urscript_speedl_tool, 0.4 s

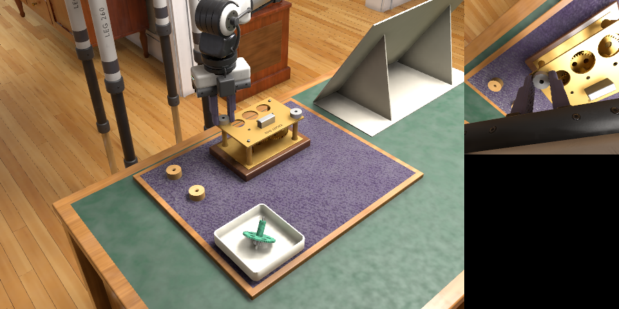R -43 586 856, 0 100 0, 95 0 31, 23. Base. Camera 697, -3 63 78, 100 4 0

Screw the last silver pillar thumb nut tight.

speedl(in_tool([0.000, 0.000, 0.000, 0.00, 0.00, 1.08]), a=5)
rq_move(255)
set_base([0.000, 0.000, 0.000])
